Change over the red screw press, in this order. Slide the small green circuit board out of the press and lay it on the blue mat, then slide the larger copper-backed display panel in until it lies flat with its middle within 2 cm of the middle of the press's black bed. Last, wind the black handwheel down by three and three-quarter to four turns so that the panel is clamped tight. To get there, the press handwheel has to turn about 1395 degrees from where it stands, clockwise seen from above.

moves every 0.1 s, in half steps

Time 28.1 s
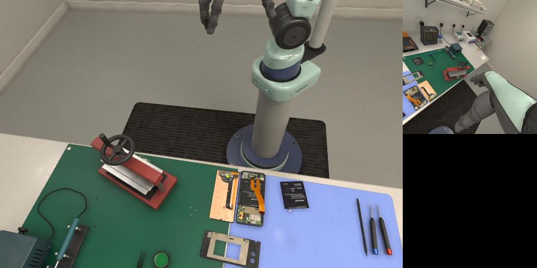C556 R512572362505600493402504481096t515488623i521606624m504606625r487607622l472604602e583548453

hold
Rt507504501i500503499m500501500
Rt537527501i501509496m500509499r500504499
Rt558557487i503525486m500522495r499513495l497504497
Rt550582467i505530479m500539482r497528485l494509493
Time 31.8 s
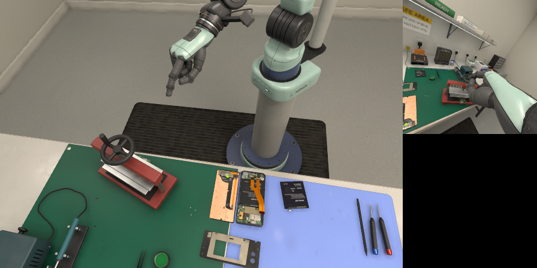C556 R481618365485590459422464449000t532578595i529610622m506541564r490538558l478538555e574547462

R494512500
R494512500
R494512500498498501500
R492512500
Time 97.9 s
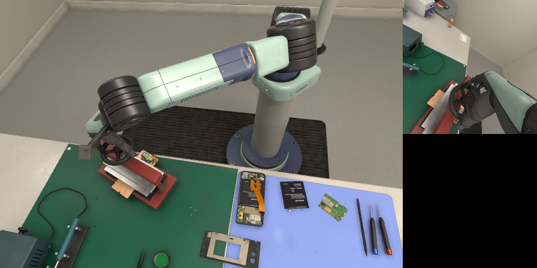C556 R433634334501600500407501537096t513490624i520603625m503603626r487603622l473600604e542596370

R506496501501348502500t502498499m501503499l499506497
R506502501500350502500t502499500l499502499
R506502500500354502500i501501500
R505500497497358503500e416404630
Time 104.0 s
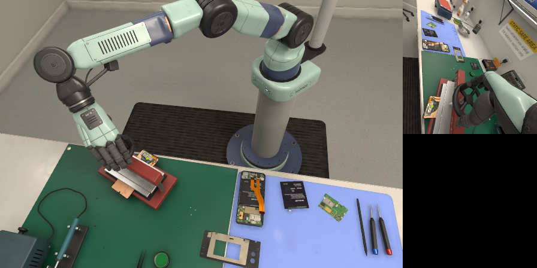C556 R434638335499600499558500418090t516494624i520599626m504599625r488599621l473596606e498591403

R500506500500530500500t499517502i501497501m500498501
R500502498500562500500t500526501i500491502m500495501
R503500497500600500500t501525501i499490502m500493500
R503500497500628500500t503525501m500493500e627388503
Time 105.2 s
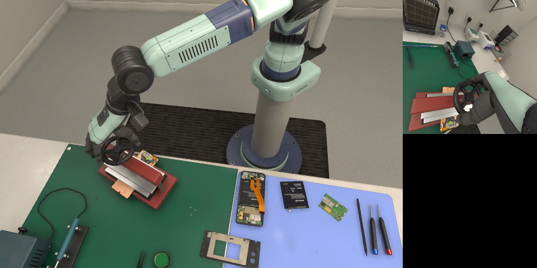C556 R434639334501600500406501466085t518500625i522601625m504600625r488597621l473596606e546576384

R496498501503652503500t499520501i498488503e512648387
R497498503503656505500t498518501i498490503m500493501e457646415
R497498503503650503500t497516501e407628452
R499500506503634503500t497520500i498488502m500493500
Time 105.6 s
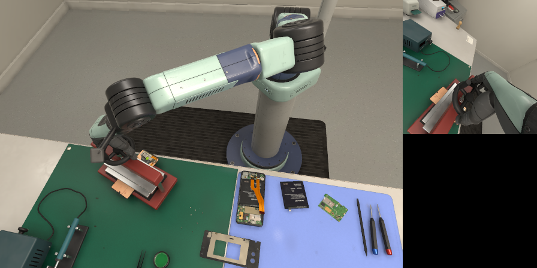C556 R433639333501600500411501546087t518498625i522601626m504599626r488597621l473596606e543598368

R500500506504604501500t498523501i498488503
R502502507504566501500
Rt498524500
hold
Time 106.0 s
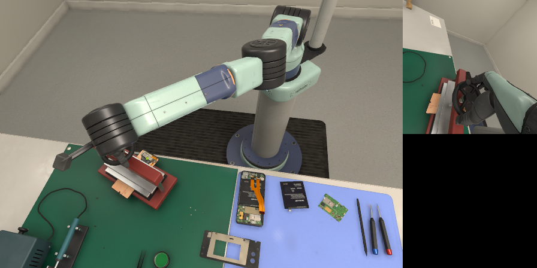C556 R433639334500600500440500580086t518498625i522600626m505599626r488597621l473596606e527607370

R501500504500504498500t497524500
hold
R501500504
Rt497519501i498491502m500495500
R501498504t499507501i499497501m500498500l500501500
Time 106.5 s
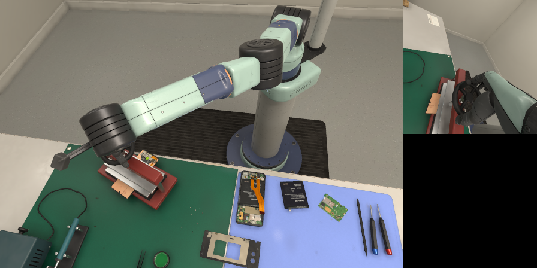C556 R433639334501600500441500581087t518498625i522600626m505599626r488597621l473596606e526607370

R501494504502498500500t500499500i500501500m500501500r500501500
R501486504500474500500t500497500i500502499m500503500r500503500l500502499
R501478502500442500500t499496500m500505500r500506500l500504498
R502476500500402500500t498493499i499504499m500505500r500507500l500507496
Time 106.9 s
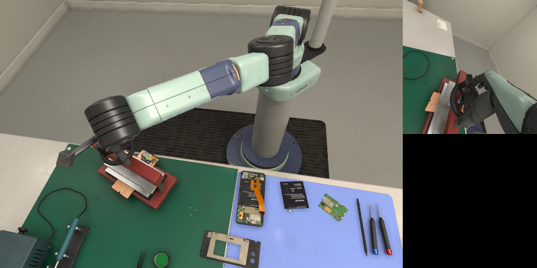C556 R433637334501600500428501569093t518493624i522599626m505603626r488602622l473599605e531604369

R502478499500374502500t497495499i499506498l499506497e629402513
R504486501500356502500m499502500e605380543
R503494503500350502500e559366577
R503500503499350504500i500502499e506360607
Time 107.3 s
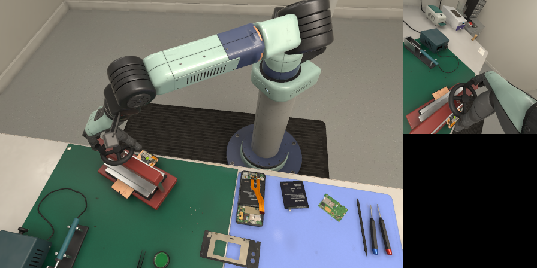C556 R433635334502600501400502498096t515488623i521603625m504605626r488605622l472604602e548587374

R504500501499354504500e459372624
R507500496497356503500i501501500e423396629
R510498494497358503500e398430619
R507498496498356501500i502500500e382466601
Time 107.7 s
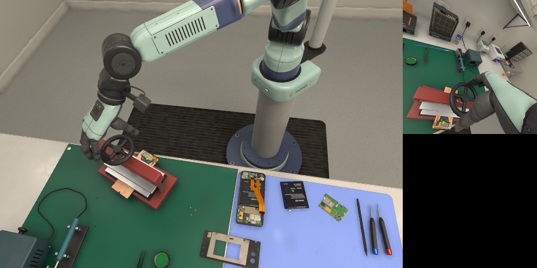C556 R434635335501600501431501428096t515488623i520607624m504605626r488605622l472604602e538569393

R505496497498350501500e368504576
R502498499496346501500i502498501e356542551
R501502502496344499500i502497501
R497508505494354499500
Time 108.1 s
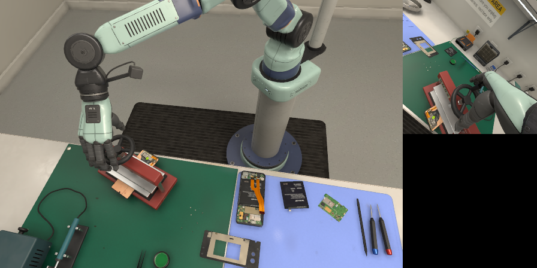C556 R435635334499600501508502400096t515488623i522604625m504605626r488605622l472604602e517573403

R497516505496370499500i500501500
R496520507497402497500t500509501i499493500m500491499r500495500l501493504
R498520508499440498500m500491500
R499514506m500496500r500495500l500497502
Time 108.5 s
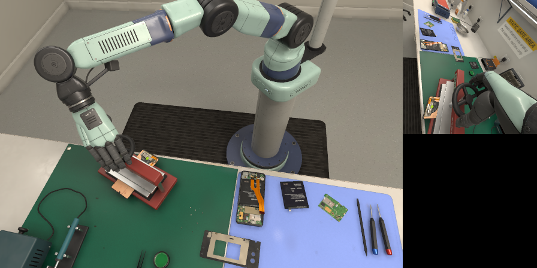C556 R434638334499600500557500418089t516494624i521598625m504599625r488601621l472598606e499590402

R500508502500494498500t499503501i500500501r500493500l500496502
R500504500500516498500t499508502i500496502m501498500
R500502500500546500500t500514502i500493502m500496500
R502500499500582500500t501520502i499489501m500494500e587402507
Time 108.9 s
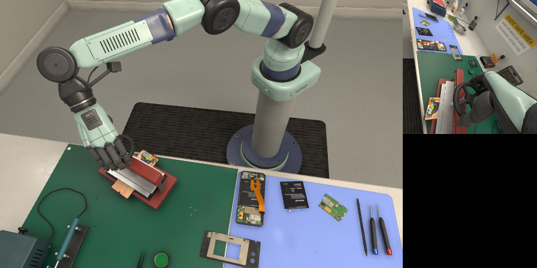C556 R434639335500600500547500412088t513496624i522598626m504599625r488595621l472595607e500589403

R502500499500614500500t503524502i499487501m500493500e618384505
R500500498500638502500t504525501m500493500r500498500e639390495
R500500500500650502500l500499500e648410483
R500500500500652502500t505523502e647440462
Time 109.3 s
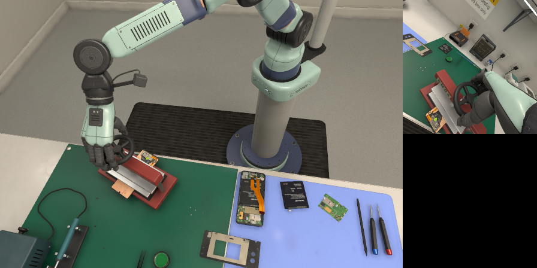C556 R434639334500600501475501403086t514497625i522598625m504598625r488595621l472594607e519572402

R500500502500648502500t505521502r500497500e641476438
R498502501500644502500t505518502i498489502m500494501e633516412
R498500501499640504500t504516502i498488502e623554388
R498500501501638504500t502516501i498486502m500492500e606590374
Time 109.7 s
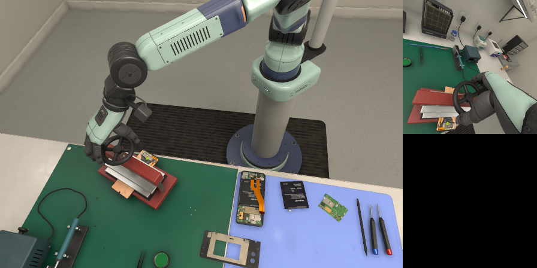C556 R434639334501600500413501450086t518498625i522600625m504599625r488594621l472594607e540571390

R498498501501640504500t500518501i498484502r500496501e577620371
R498498501501644502500t498521501i498483502m500492500
R500498502503650503500t497520501i498484502
R500498502503652503500t496519501i498485502m500493500
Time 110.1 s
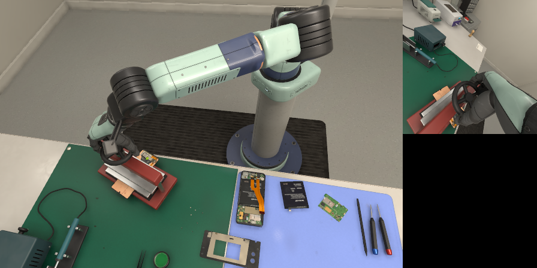C556 R434639334502600499404502526086t518498625i522599625m504598625r487593622l472594607e548590372

R500498502505642503500t496518501i498486502r501499500
R499500504503622503500m500494500
R500500506504584501500t498518501i498487502
Rt498518501
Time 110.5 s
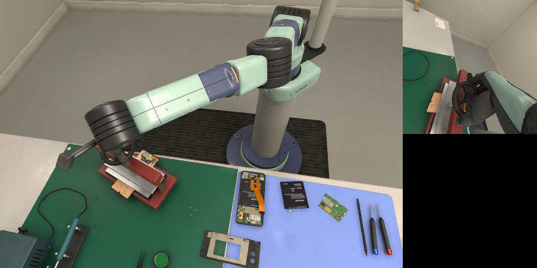C556 R433639334500600499437500578086t516496625i522598626m504597625r488593622l472594607e530606369

R503498505502520499500i498489501m500495500
hold
R503500503t498518502i497490501m500496500r499498500
Rt498517502i497491502m500497500
R503498503t499509501i499495501m500498500r500499500
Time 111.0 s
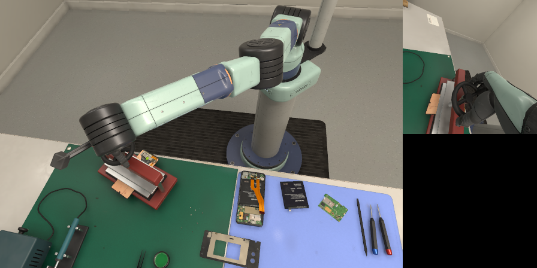C556 R433639334500600500441500581087t516496625i522598626m504597625r488592622l472594607e526607370

R504494501502500500500t500501500i500499500m500499500r501501500
R502490499502486500500t500498500i501501500m500502500r501503500l500501500
R502482499502458500500t499497500i500503500m500504500r500505500l500504499e565474485
R503476497500422500500t499494499i500504500m500508500r500509500l500509496e607450485
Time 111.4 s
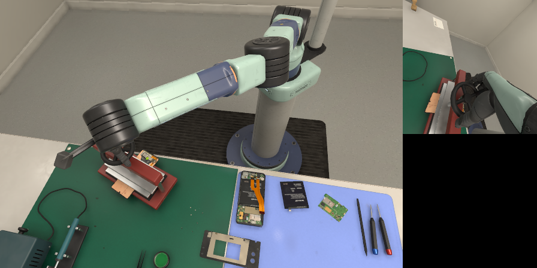C556 R433637334500600500432500573093t516492624i522601625m504600625r488596622l472597606e529606369

R502476499500388500500t499495499i499505499r500508500l500509495
R502480500500366502500r500508500
R503490503501354502500t499500500m500501500r499505500l500503498
R504500501501352504500
